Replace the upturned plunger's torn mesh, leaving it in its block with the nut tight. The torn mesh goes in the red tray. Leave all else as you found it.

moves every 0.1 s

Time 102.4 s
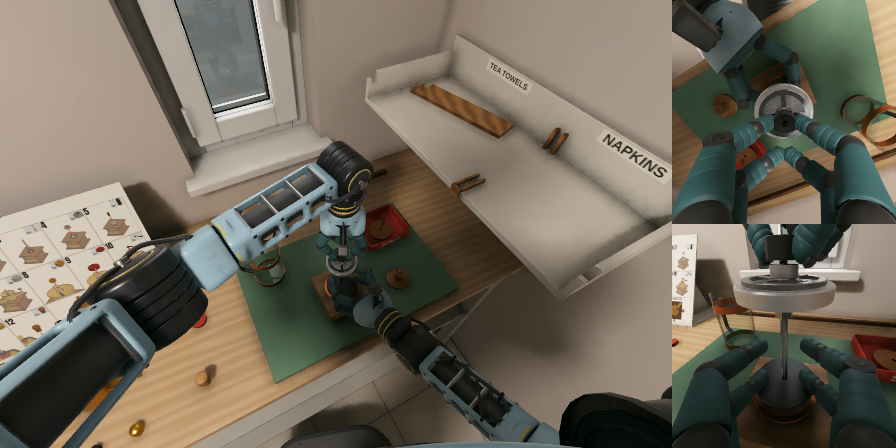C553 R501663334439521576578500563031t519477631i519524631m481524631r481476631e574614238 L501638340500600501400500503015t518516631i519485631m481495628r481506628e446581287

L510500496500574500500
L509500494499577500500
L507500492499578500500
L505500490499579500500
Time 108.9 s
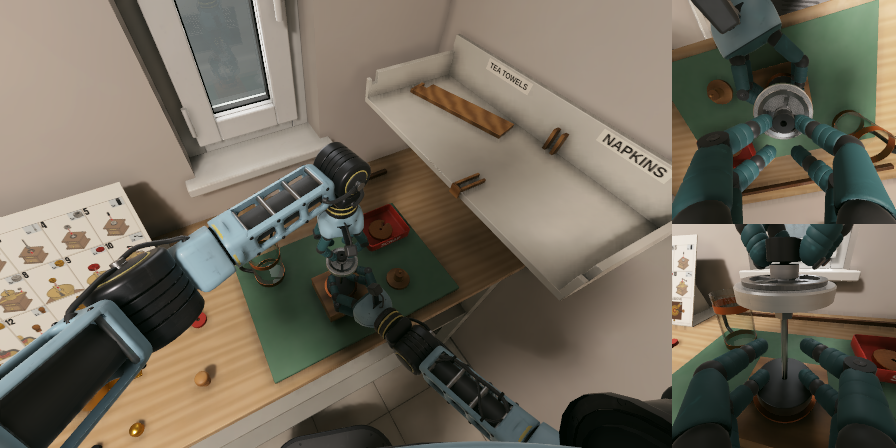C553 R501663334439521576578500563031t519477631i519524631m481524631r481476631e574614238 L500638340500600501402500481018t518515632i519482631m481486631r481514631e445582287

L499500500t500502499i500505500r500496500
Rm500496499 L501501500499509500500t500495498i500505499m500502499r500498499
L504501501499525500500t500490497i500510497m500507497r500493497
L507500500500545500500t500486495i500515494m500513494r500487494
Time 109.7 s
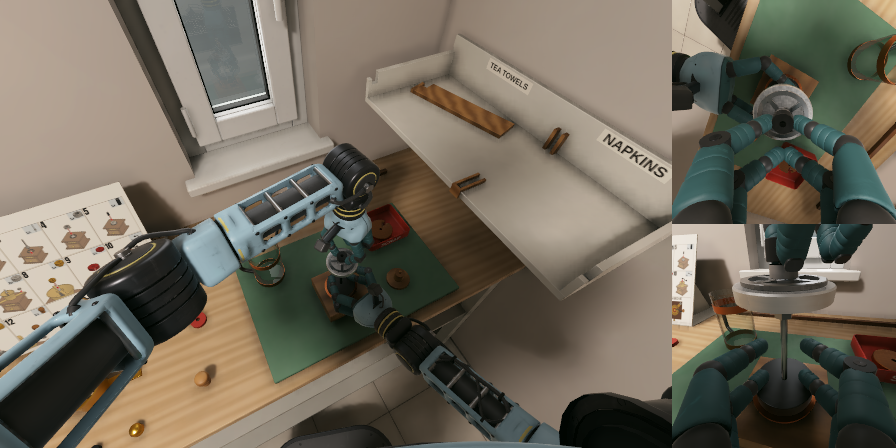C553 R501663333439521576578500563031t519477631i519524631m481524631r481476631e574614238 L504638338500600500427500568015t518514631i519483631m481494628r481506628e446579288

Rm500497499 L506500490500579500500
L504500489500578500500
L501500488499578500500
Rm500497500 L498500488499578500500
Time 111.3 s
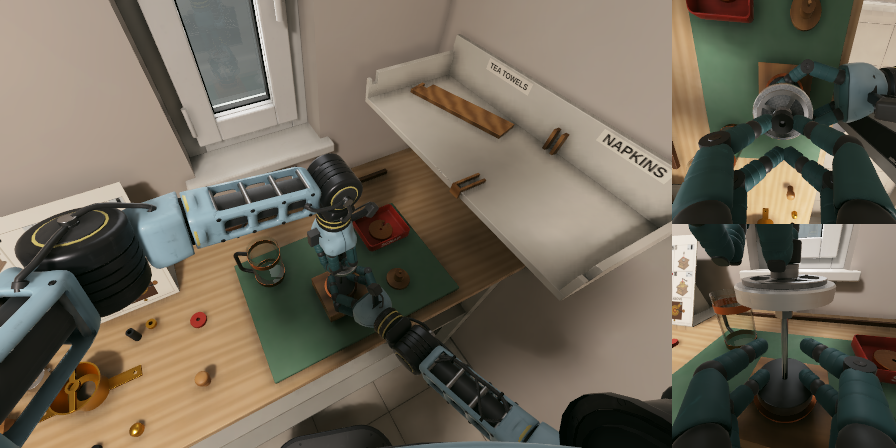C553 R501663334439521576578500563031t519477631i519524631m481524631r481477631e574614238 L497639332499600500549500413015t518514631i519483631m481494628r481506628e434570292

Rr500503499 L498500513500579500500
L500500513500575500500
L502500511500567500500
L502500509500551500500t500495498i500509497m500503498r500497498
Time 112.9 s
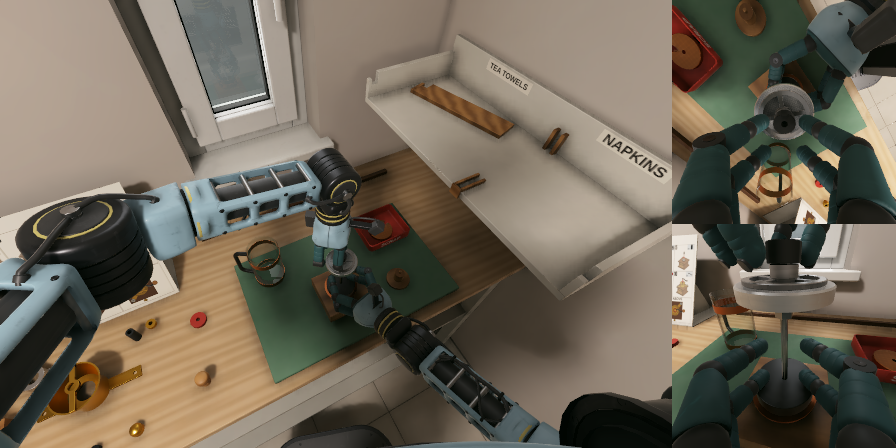C553 R501663334439521576578500563031t519477631i519524631m481524631r481476631e574614238 L496639335499600500490500400028t518522631i519478631m481479631r481522631e435568293

L501501488500424499500
L504501489500422499500
L506500491500421500500
L508500492500421500500
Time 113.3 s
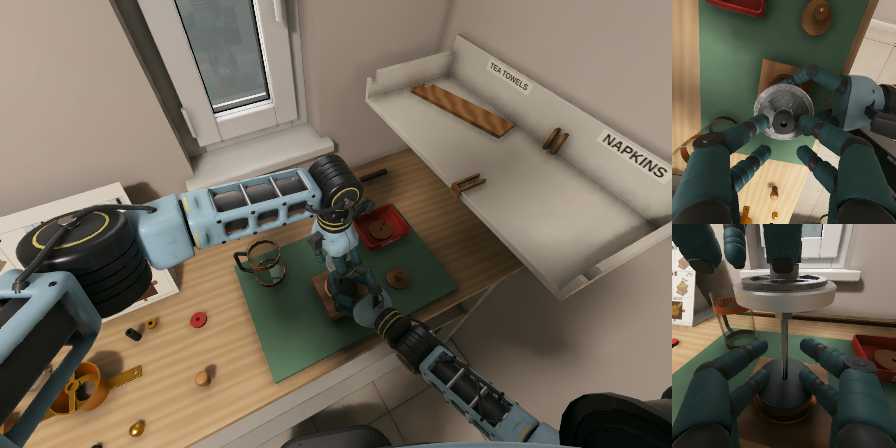C553 R501663334439521576578500563031t519477631i519524631m481524631r481476631e574614238 L498639331500600500571500429028t518522631i519478631m481478631r481522631e434571292

L510500494500421500500
L511501496500422500500
L512501499500422500500
L512501502500422500500
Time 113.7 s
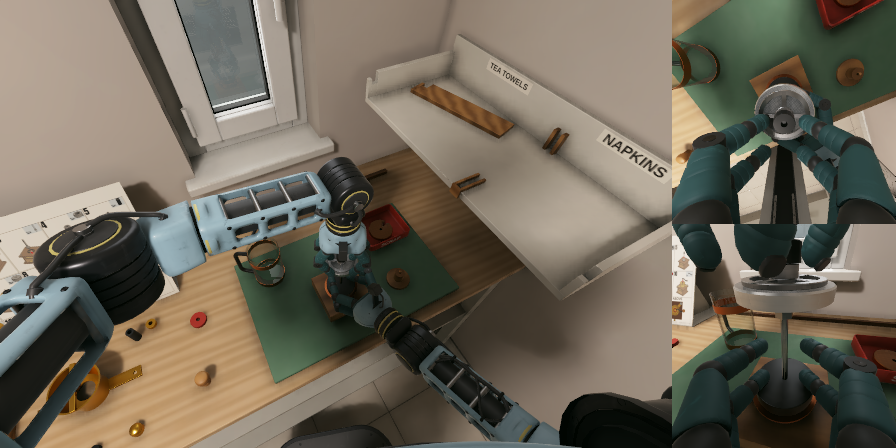C553 R501663334439521576578500563031t519477631i519524631m481524631r481476631e574614238 L501639330500600499599500510028t518522631i519478631m481478631r481522631e436573291

L511501505500421500500e514511495
Rm500496500 L510500507500421500500
L508500509501422500500
Rr500502499 L506500511501422500500
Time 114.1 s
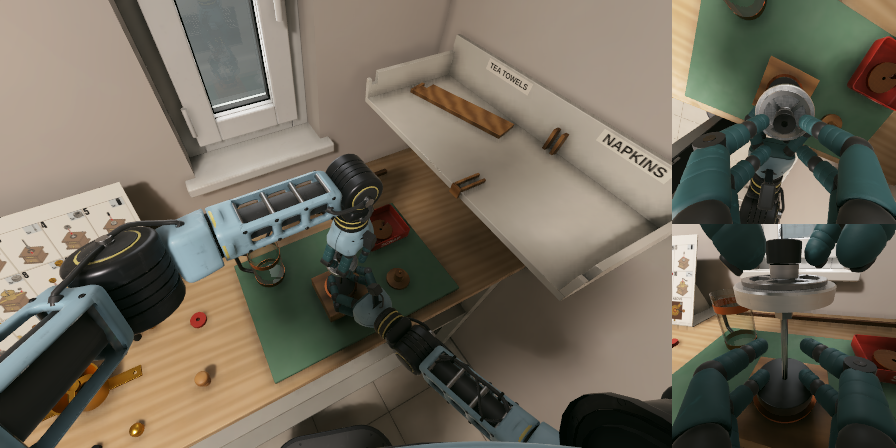C553 R501663334439521576578500563031t519477631i519524631m481524631r481476631e574614238 L504639332500600499554500584028t518522631i519478631m481478631r481522631e441576290

L504501512501422500500
Rm500496499 L501501513500422500500
L498501513500422500500
L496501512500422500500
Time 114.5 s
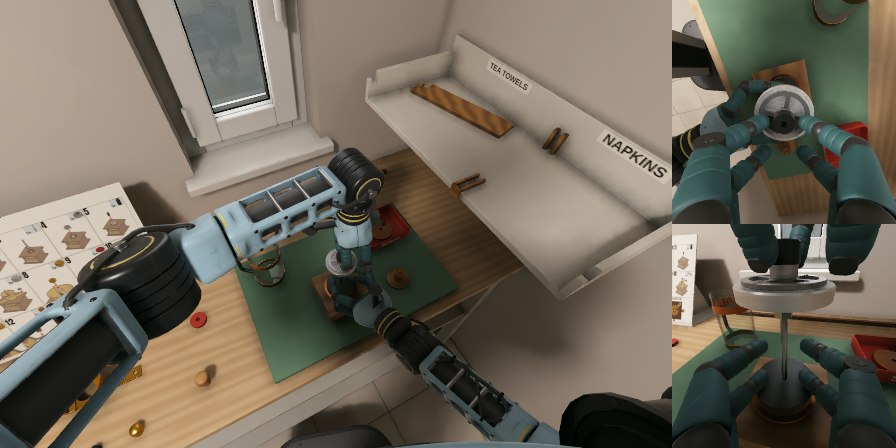C553 R501663334439521576578500563031t519477631i519524631m481523631r481476631e574614238 L505639336500600500480500598028t518522631i519478631m481478631r481522631e445578289

L493501511501422500500
L491500509501421500500e501509496
L489500507501421500500e498511495
Rm500497500r500503500 L488500505500425499500e497511495
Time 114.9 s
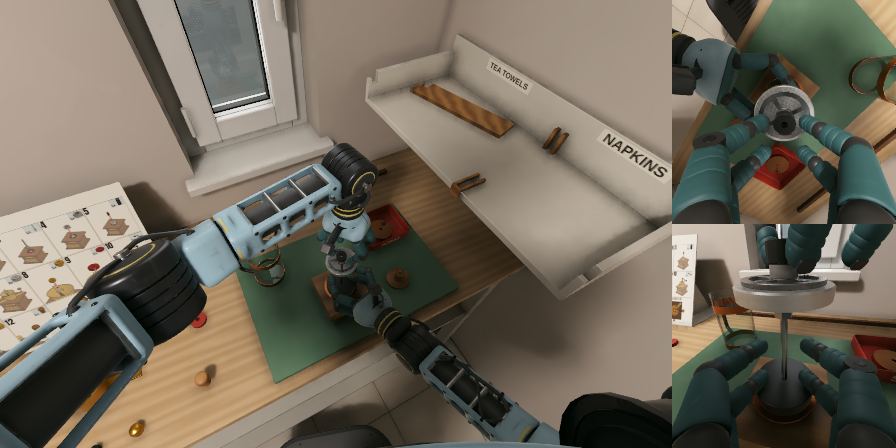C553 R501663334439521576578500563031t519477631i519524631m481523631r481476631e574614238 L503639339500600501411500546028t518522631i519478631m481478631r481522631e446580288

L489500503500433500500e497509495
L491501501500449500500
L494501500500470500500
Rm500497499
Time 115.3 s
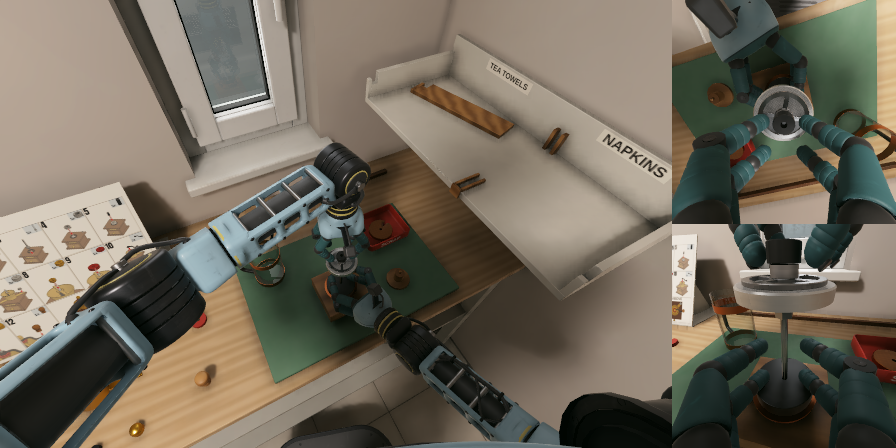C553 R501663334439521576578500563031t519477631i519524631m481524631r481476631e574614238 L500639339500600501402500482028t518522631i519478631m481478631r481522631e445583287

L499500501500496500500
hold
hold
Lt500494500i500506500m500506500r500494500
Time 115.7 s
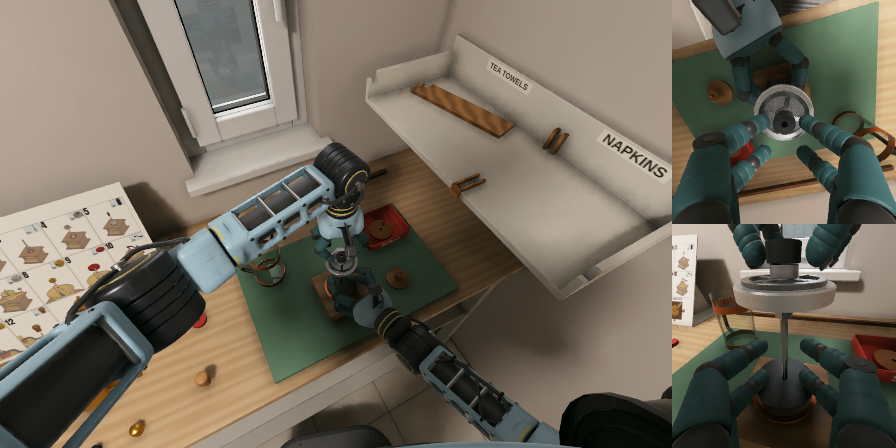C553 R501663334439521576578500563031t519477631i519524631m481524631r481476631e574614238 L500639339500600501402500480028t518522631i519478631m481478631r481522631e445583287

Lt500497499i500503499m500503499r500498499
Lt500492497i500512496m500512496r500488496
Rm500497500r500503500 L500500502500503500500t500495500i500505500m500505500r500495500
L503501502500520500500t500500501i500503501m500503501r500497501
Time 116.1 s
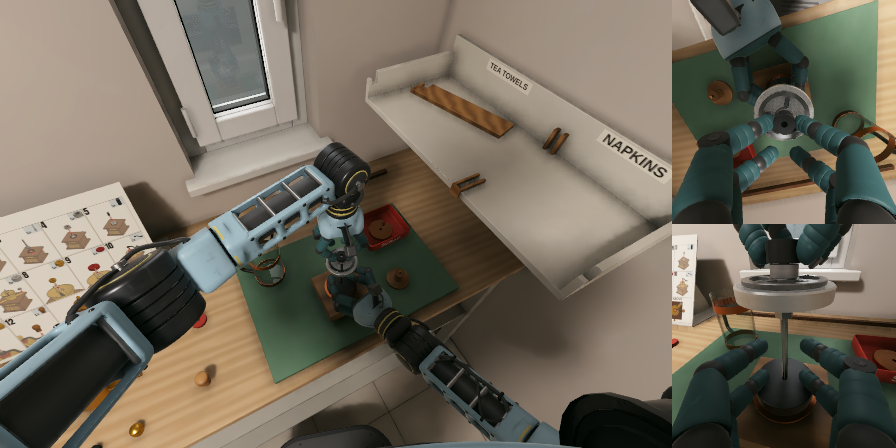C553 R501663334439521576578500563031t519477631i519524631m481524631r481476631e574614238 L500639339500600501402500482017t518517630i519483630m481487630r481514629e445583287

L506500501500540500500t500503501i500497501m500501502r500499502
L509501500500556500500m500502501r500498501
Rr500502500 L509501499500562500500t500494498i500508497m500506498r500494498
L509501497500564500500t500486495i500520492m500516492r500484492
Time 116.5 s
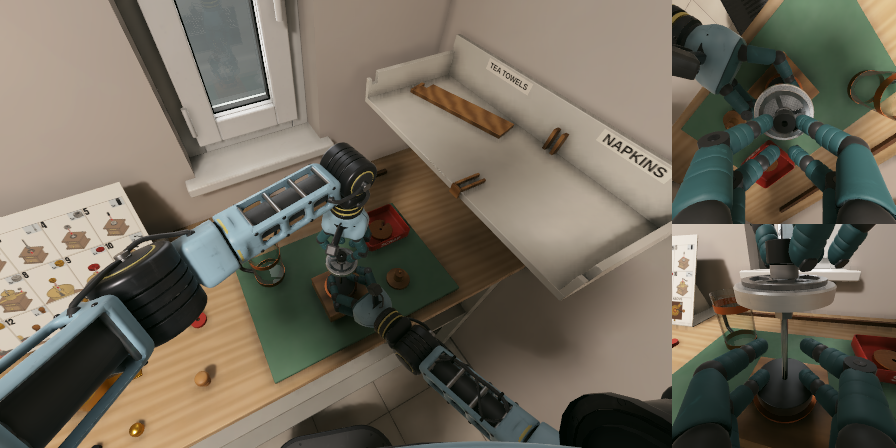C553 R501663334439521576578500563031t519477631i519524631m481524631r481476631e574614238 L503639339500600501409500541017t518517630i519483631m481489630r481511630e446580288

L508501495499564500500t500480492i500529486m500524486r500476486
L507500493499565500500t500482492i500528486m500521487
L505500493499564500500r500482490
L504500491500564500500m500518490
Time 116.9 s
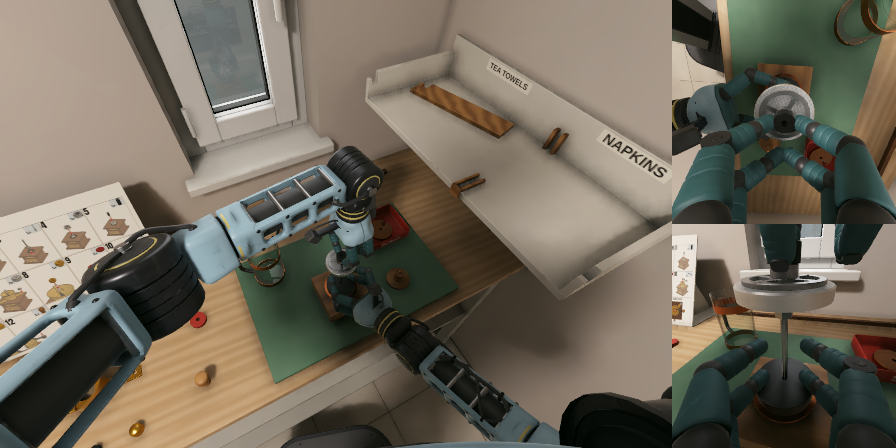C553 R501663334439521576578500563031t519477631i519524631m481524631r481476631e574614238 L505639337500600500451500587014t519515630i519485630m481495627r481506627e446578289

L502500491500564500500r500483490
L500500490500565500500
L498500491500563500500e491500501
L497500493499554500500e492500500
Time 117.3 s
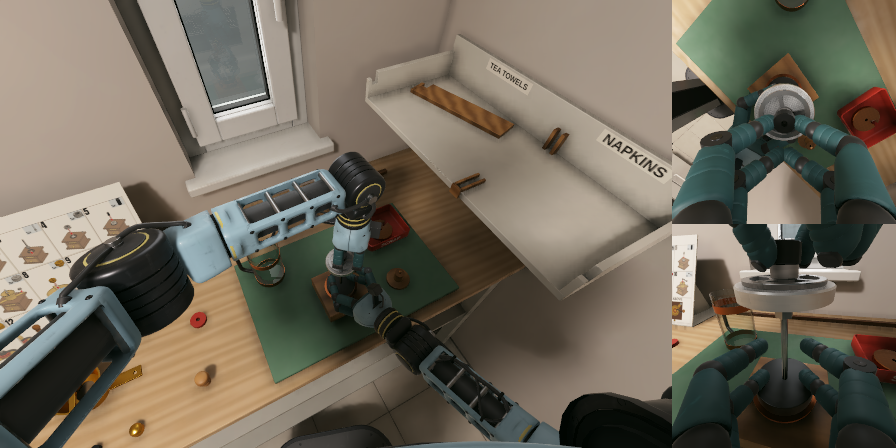C553 R501663334439521576578500563031t519477631i519524631m481524631r481476631e574614238 L505639333500600500530500595014t519515630i519485630m481495628r481506627e443577290

L497500495499544500500e493499500
L496500496500535500500
L496500497500532500500
L496500497500531500500
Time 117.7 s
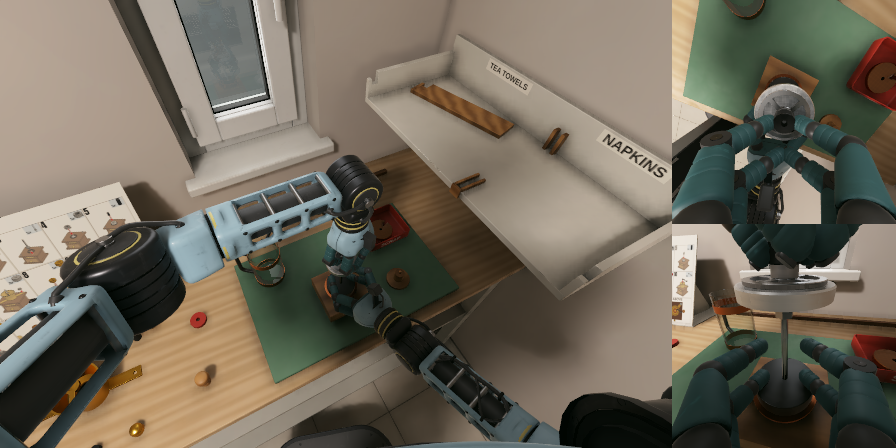C553 R501663334439521576578500563031t519477631i519524631m481524631r481477631e574614238 L504639332500600500567500575014t519515630i519485630m481495628r481506627e441576290

L496500497500531500500
L496500498500530500500
L495500498500530500500
L495500499500530500500
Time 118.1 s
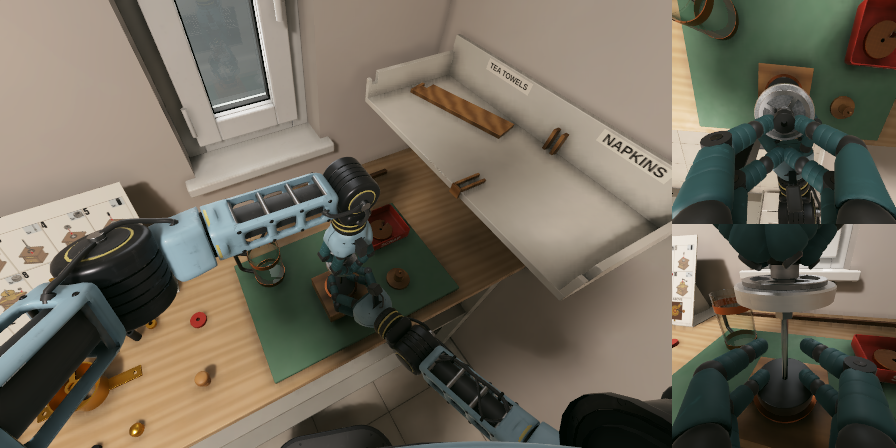C553 R501663334439521576578500563031t519477631i519524631m481524631r481477631e574614238 L503639331500600500588500547014t519515630i519485630m481495628r481506627e439575291

L495500499500531500500
Rm500496500 L495500499500531500500
Rm500496499r500501499 L495500500499530500500
L495500501500530500500
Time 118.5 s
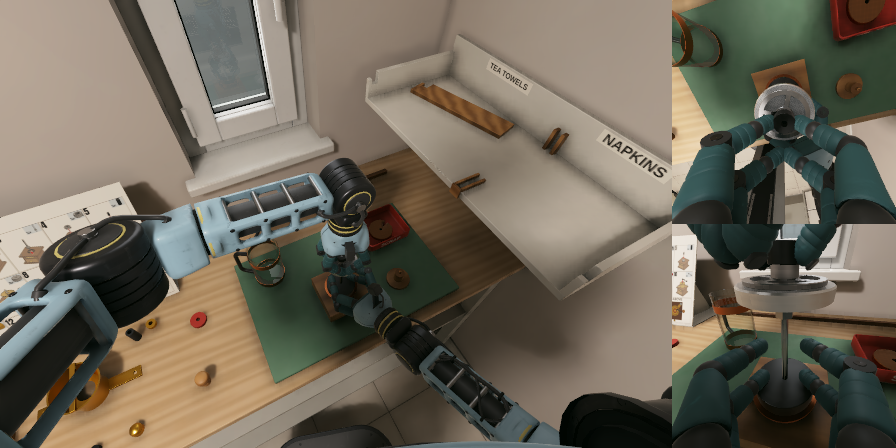C553 R501663334439521576578500563031t519477631i519524631m481524631r481476631e574614238 L502639330500600499599500514014t519515630i519485630m481495628r481506627e437574291

L495500501500530500500
Rr500501500 L494500501500531500500
L494500501500531500500
L494500502500531500500
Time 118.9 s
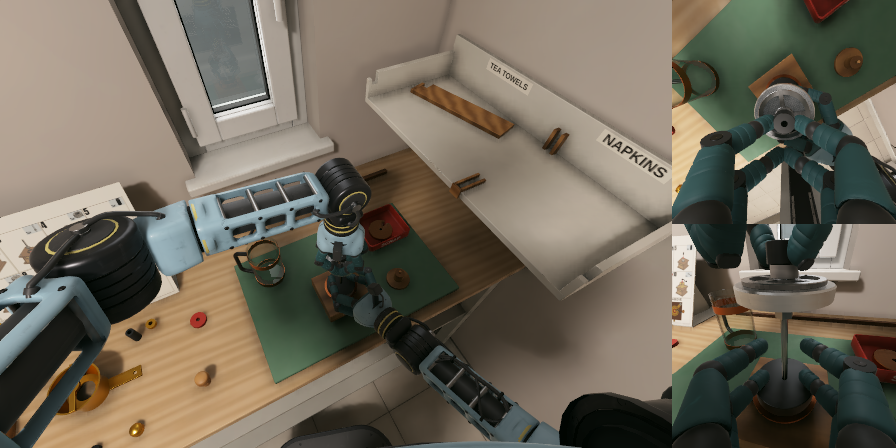C553 R501663334439521576578500562031t519477631i519524631m481524631r481476631e574614238 L500639330500600500598500479014t519515630i519485630m481495628r481506627e435573291

L495500502500530500500
L495500503500530500500
L496500503500530500500
L496500504500531500500
